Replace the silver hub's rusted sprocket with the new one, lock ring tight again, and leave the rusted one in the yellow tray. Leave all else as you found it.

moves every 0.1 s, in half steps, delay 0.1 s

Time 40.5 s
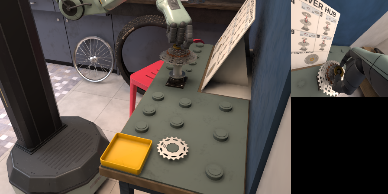C535 R527597462499600500546500411018t522530629i524582631m508552579r487549571e432572503

R502500500500428498500m500501498r499501498
R502500500500430500500t501516493i503483492r499502499
R502502500500430500500
R502500502500430500500t501515494i503484493r500501499
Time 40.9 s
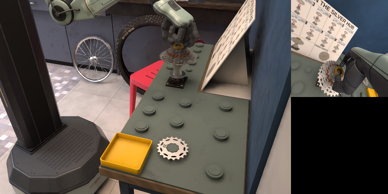C535 R528597462500600500586500450019t522530629i523582631m508554576r486551568e425574499

R502500502502430500500
R502500502502430500500
R500500502500428500500
R500500502500426500500t501514494i503485493
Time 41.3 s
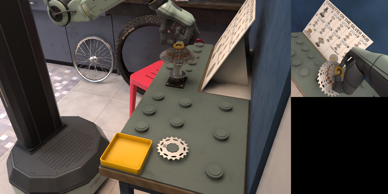C535 R528597462500600500600500502019t522530629i523582631m508554576r486552567e427572492

R500502502502424500500
R500502502502422500500
R500500502500420500500
R500500502500420500500
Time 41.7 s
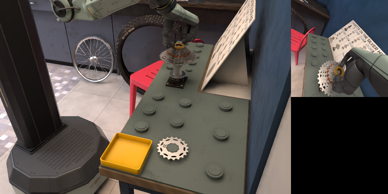C535 R528597462500600500582500557019t522530629i523582631m508554576r486551567e435565482

R500500502500424500500
R500500502500428500500
R500500502500434500500
R500500502500460502500
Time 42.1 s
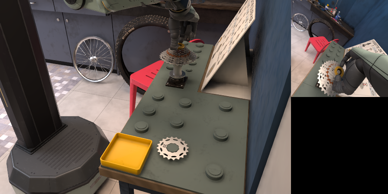C535 R528597462501600500536500593019t523530629i523582631m508554576r486551567e449551475

hold
hold
R498498500500500500500
hold
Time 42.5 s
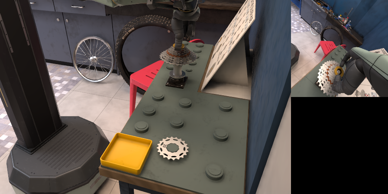C535 R528597462500600501518500598019t523529629i523582631m508554576r486551567e453545473

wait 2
Rt501513495i502487494
Rt500505498i501494498
Rt500499500i500501500
hold
Rt500499500
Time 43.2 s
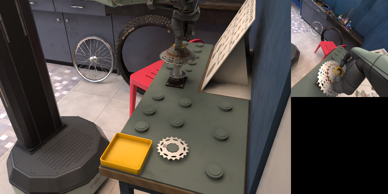C535 R528597462499600501517499598019t522529629i523582631m508554576r486551567e454545473

R500500500t500498500i500502500
Rt500497500i500503500
Rt500498500i499504500m500499506r500498505
Rm500498509r500499506
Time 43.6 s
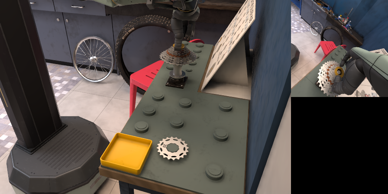C535 R528597462500600501518499598023t522527629i523585631m508554576r486551567e453545473

Ri500501499m500498509r500500508
R500500500500502500500m500500507r500499507
R500500500500522500500m500501505r500499506
R500500500498546500500r500498504
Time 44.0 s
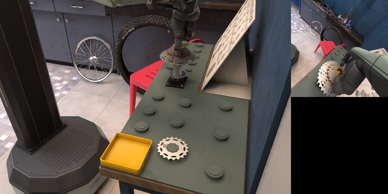C535 R528597462499600501521500598024t522526629i523586630m508552587r486550577e453546473

R498500500500556500500
R498500500500560498500
R500502498500570498500
R500502500500578500500
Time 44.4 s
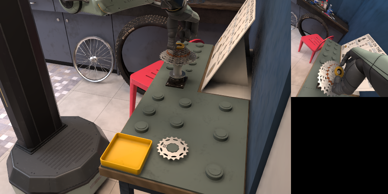C535 R528597462500600500562500579024t522526629i523586630m508552589r486548579e443557477

R498500500500578500500
R498500502500578500500
R500502502498578500500
R500502500498574500500
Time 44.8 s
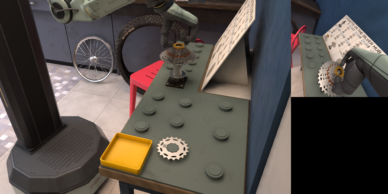C535 R528597462499600501598500521024t522526629i523586630m508553589r486548579e429570488

R500500500498572498500
R500500500498570500500
R500502500498570500500
R500502502498570500500
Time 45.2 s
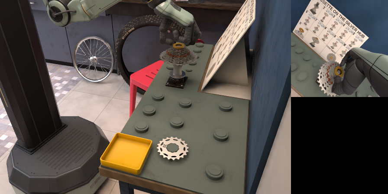C535 R528597462500600501596500473024t522526629i523586630m508553589r486548579e425574495

R500502502498568502500
R500502500498570502500
R500500500498572502500
R500500502500572502500
